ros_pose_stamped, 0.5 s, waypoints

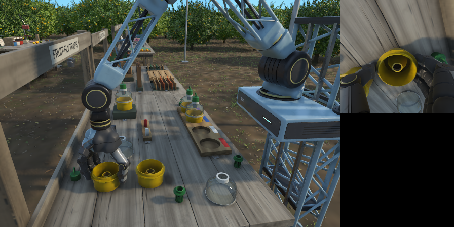R 718 160 44, 0 0 -100, 89 -45 0, 93, tips 0 -61 176, 30 50 178, 0 55 178, -30 51 178. Base. Camera 570 778 518, -10 -92 -39, -99 10 1
pose: {position: {x: 0.7176, y: 0.1604, z: 0.0439}, orientation: {x: 0.852, y: 0.524, z: 0.001, w: 0.002}}
gripper: {position: 0.0927}
thumb: {thumb_x: 0.0000, thumb_y: -0.0612, thumb_z: 0.1758}
index: {index_x: 0.0303, index_y: 0.0504, index_z: 0.1784}
middle: {middle_x: 0.0000, middle_y: 0.0548, middle_z: 0.1783}
ring: {ring_x: -0.0303, ring_y: 0.0511, ring_z: 0.1782}
base: {forward: 0.0000, left: 0.0000, turn_left: 0.000}

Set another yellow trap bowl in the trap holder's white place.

pose: {position: {x: 0.7177, y: 0.1606, z: 0.0656}, orientation: {x: 0.852, y: 0.524, z: 0.001, w: 0.002}}
gripper: {position: 0.0737}
thumb: {thumb_x: 0.0000, thumb_y: -0.0476, thumb_z: 0.1756}
index: {index_x: 0.0303, index_y: 0.0425, index_z: 0.1771}
middle: {middle_x: 0.0000, middle_y: 0.0430, middle_z: 0.1772}
ring: {ring_x: -0.0303, ring_y: 0.0439, ring_z: 0.1771}
